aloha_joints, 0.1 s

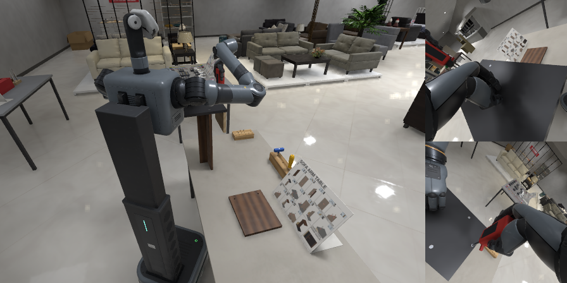R joints 51 59 -26 112 77 -82 8, 588 -163 1374, 1 -5 -100, 72 70 -3, 35, tips 17 23 123, 26 74 125, 6 76 125, -14 68 121. L joints 40 51 -42 122 86 -65 -26, 465 18 1219, 1 -12 -99, -1 99 -12, 10, tips 17 -33 124, 25 -60 125, 6 -60 125, -14 -60 121. Torso joints 923. Base. Camera -708 -572 1799, 78 28 -56, 33 -94 -1
[0.698, 0.891, -0.732, 2.124, 1.495, -1.126, -0.456, 0.11, 0.017, -0.033, 0.124, 0.025, -0.060, 0.125, 0.006, -0.060, 0.125, -0.014, -0.060, 0.121, 0.886, 1.028, -0.460, 1.949, 1.340, -1.433, 0.133, 0.37, 0.017, 0.023, 0.123, 0.026, 0.074, 0.125, 0.006, 0.076, 0.125, -0.014, 0.068, 0.121, 0.923, 0.000, 0.000, 0.000]

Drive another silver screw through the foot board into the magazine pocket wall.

[0.688, 0.880, -0.745, 2.104, 1.494, -1.117, -0.471, 0.14, 0.019, -0.031, 0.124, 0.024, -0.060, 0.125, 0.006, -0.060, 0.125, -0.014, -0.061, 0.121, 0.873, 1.025, -0.471, 1.943, 1.319, -1.420, 0.146, 0.21, 0.030, 0.069, 0.101, 0.024, 0.047, 0.116, 0.005, 0.055, 0.118, -0.015, 0.068, 0.121, 0.921, 0.000, 0.000, 0.000]
